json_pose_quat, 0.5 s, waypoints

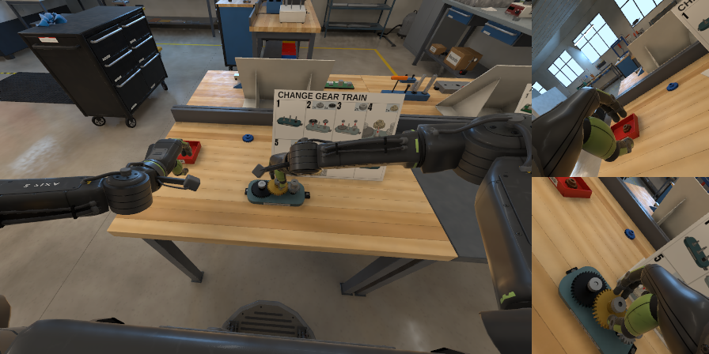R 500 -4 78, 0 0 -100, 93 38 0, 34, tips 15 22 124, 24 71 126, 6 71 125, -10 40 65, -21 40 58. L 475 264 173, 50 4 -86, -86 -7 -50, 34, tips 15 -22 124, 23 -72 126, 6 -72 126, -10 -41 66, -21 -39 59. Base. Head 4 50. Camera 100 7 575, 64 4 -77, 7 -100 0
{"right": {"position": [0.500, -0.004, 0.078], "rotation": [0.002, -0.558, -0.830, 0.000], "gripper": 0.034, "thumb": [0.015, 0.022, 0.124], "index": [0.024, 0.071, 0.126], "middle": [0.006, 0.071, 0.125], "ring": [-0.010, 0.040, 0.065], "little": [-0.021, 0.040, 0.058]}, "left": {"position": [0.475, 0.264, 0.173], "rotation": [0.191, -0.710, 0.654, -0.178], "gripper": 0.034, "thumb": [0.015, -0.022, 0.124], "index": [0.023, -0.072, 0.126], "middle": [0.006, -0.072, 0.126], "ring": [-0.010, -0.041, 0.066], "little": [-0.021, -0.039, 0.059]}, "base": [0.000, 0.000, 0.000], "head": [0.071, 0.873]}

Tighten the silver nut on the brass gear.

{"right": {"position": [0.501, -0.005, 0.079], "rotation": [-0.001, -0.270, -0.963, -0.002], "thumb": [0.015, 0.022, 0.125], "ring": [-0.010, 0.040, 0.066], "little": [-0.021, 0.039, 0.060]}, "left": {"rotation": [0.191, -0.710, 0.654, -0.177]}}
